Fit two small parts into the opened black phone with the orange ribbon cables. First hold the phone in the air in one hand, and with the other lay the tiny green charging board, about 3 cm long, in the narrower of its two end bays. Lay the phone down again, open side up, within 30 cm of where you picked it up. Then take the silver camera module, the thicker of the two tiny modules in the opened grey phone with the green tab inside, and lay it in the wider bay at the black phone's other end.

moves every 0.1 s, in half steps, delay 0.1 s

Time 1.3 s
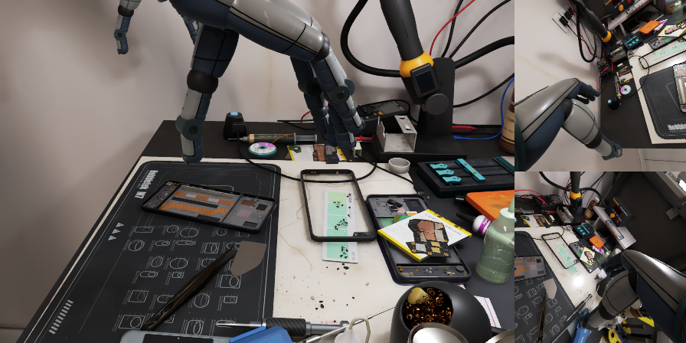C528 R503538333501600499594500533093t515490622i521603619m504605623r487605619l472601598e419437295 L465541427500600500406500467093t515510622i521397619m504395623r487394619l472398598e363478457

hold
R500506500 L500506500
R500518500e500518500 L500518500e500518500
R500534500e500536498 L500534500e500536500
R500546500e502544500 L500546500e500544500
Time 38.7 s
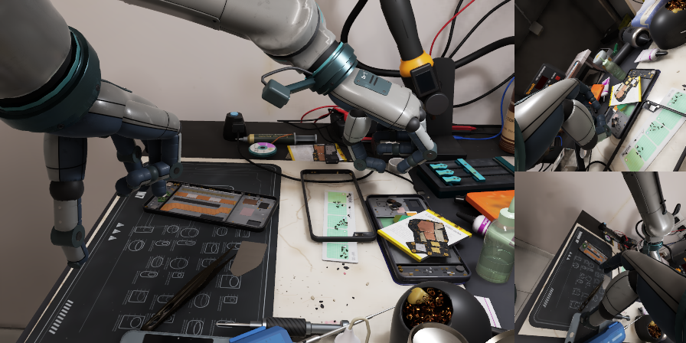C528 R472555331500600501533499594090t515495622i523599621m506600623r492532578l482532570e420481239 L542570375522597509410517541000t518466604i519439605m506463587r491469578l481468570e427510387

L496510499522518490500
L496512499525520488500
L496514499525522488500
L498514502527522489500
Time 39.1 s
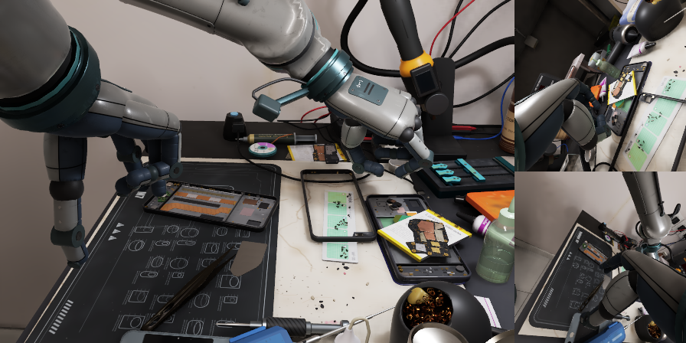C528 R472555331500600501533499594090t515495622i523599621m506600623r492532578l482532570e420481239 L542572375531593520418516554001t518466604i519438605m506463587r491469578l481468570e426506388

L498514500527522489500
L498514500525522488500
L500512500525522488500
L502512498525522488500
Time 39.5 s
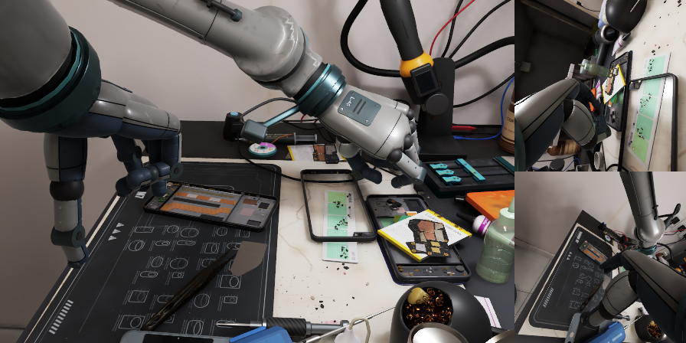C528 R472555331500600501533499594090t515495622i523599621m506600623r492532578l482532570e420481239 L542574376543585531429510570001t518466604i519438605m506463587r491469578l481468570e426505389

L505514497524522490500
L504514499524520490500
L504514499523518488500
L504520501516512493500
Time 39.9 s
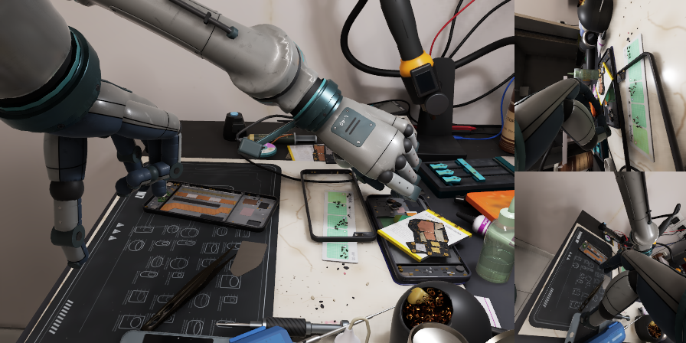C528 R472555331500600501533499594090t515495622i523599621m506600623r492532578l482532570e420481239 L543577375555574538442501582001t518466604i519438605m506463587r491469578l481468570e426507391

L504526501507506497500
L502518498
L502506500
hold
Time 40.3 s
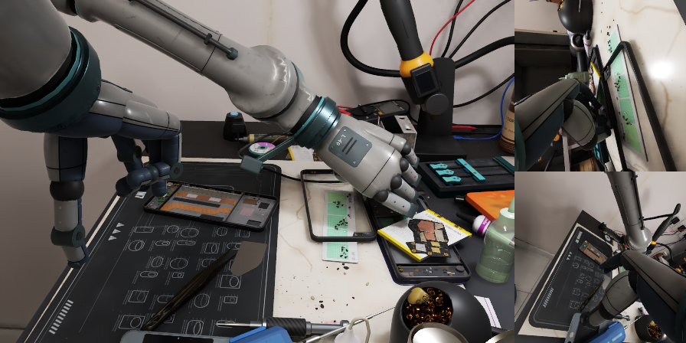C528 R472555331500600501533499594090t515495622i523599621m506600623r492532578l482532570e420481239 L544581376559570540446498584001t518466604i519438605m506463587r491469578l481468570e427511391

hold
L500502500
L500504500
hold
